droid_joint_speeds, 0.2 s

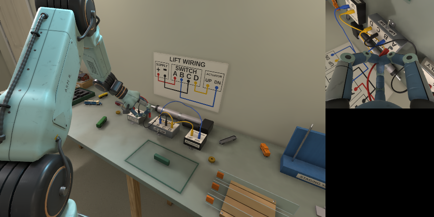R joints -34 35 103 -70 58 2, 520 139 968, 48 -58 -66, 26 81 -52, 0, tips 0 -9 133, 5 3 130, -8 6 133. Torso joints 284. Base. Camera -55 -287 1391, 74 45 -49, 53 -85 2

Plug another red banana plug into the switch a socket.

[0.08, 0.16, -0.13, -0.17, -0.03, 1.03, 0.99, 0.000, 0.000, 0.000, 0.000, 0.000, 0.000, 0.000, 0.000, 0.000, 0.000, 0.000, 0.000, 0.00]
